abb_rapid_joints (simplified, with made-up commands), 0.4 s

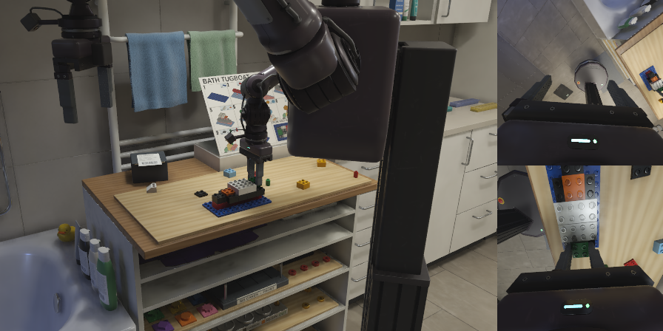R joints 71 91 -105 125 -61 -18 72, 282 -367 81, 0 0 -100, 72 -69 0, 30. L joints 150 32 -135 102 -75 45 147, 471 208 424, 0 0 -100, 0 -100 0, 110. Torso joints 847. Base. Camera 29 937 618, 19 -92 -35, -98 -21 1
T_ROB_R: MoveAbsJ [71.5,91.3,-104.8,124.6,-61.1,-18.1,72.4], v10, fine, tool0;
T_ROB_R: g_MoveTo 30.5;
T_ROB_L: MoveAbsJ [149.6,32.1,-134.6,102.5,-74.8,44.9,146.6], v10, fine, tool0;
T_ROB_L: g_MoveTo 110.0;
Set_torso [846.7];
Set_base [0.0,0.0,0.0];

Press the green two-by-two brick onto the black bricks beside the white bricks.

T_ROB_R: MoveAbsJ [71.4,90.8,-104.7,124.0,-61.0,-17.9,72.4], v10, fine, tool0;
T_ROB_R: g_MoveTo 0.2;
T_ROB_L: MoveAbsJ [149.5,32.0,-134.7,102.3,-74.7,45.0,146.6], v10, fine, tool0;
